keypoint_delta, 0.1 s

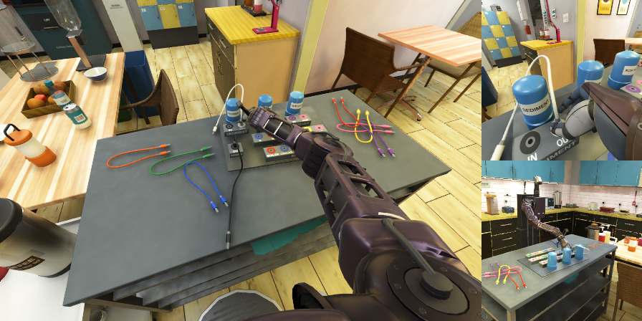R 6 506 654, -59 71 38, 55 0 84, 11, tips 13 23 105, 13 56 105, 5 37 62, -8 34 56, -18 32 50. Base. Head -20 50. Camera 578, 0 77 64, 100 0 0

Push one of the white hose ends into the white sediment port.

R498498501505501505498501494t500505500i500496500m500500499r500500500l500500500 B500500500
